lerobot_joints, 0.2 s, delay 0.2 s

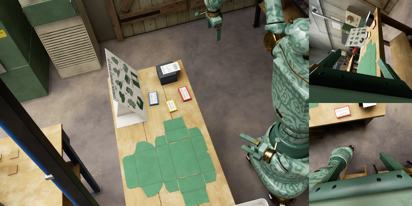R joints 26 139 -19 112 163 -93 29, 324 -469 1148, 0 0 -100, 0 -100 0, 110. L joints 1 43 -15 127 105 -33 -131, 426 123 949, 52 -85 -8, -14 1 -99, 110. Torso joints 290. Base. Camera 882 823 2316, -7 -63 -78, -95 29 -15
{"right_j1.pos": 26.3, "right_j2.pos": 138.9, "right_j3.pos": -19.2, "right_j4.pos": 112.1, "right_j5.pos": 163.2, "right_j6.pos": -93.4, "right_j7.pos": 29.0, "right_grip.pos": 100, "left_j1.pos": 1.1, "left_j2.pos": 43.2, "left_j3.pos": -14.9, "left_j4.pos": 127.5, "left_j5.pos": 104.6, "left_j6.pos": -32.5, "left_j7.pos": -131.3, "left_grip.pos": 100, "t1.pos": 289.6, "forward.pos": 0.0, "left.pos": 0.0, "turn_left.pos": 0.0}

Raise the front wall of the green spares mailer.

{"right_j1.pos": 26.3, "right_j2.pos": 138.9, "right_j3.pos": -19.1, "right_j4.pos": 112.1, "right_j5.pos": 163.2, "right_j6.pos": -93.3, "right_j7.pos": 29.0, "right_grip.pos": 100, "left_j1.pos": -2.4, "left_j2.pos": 45.1, "left_j3.pos": -13.2, "left_j4.pos": 128.1, "left_j5.pos": 110.3, "left_j6.pos": -35.4, "left_j7.pos": -132.2, "left_grip.pos": 100, "t1.pos": 289.7, "forward.pos": 0.0, "left.pos": 0.0, "turn_left.pos": 0.0}
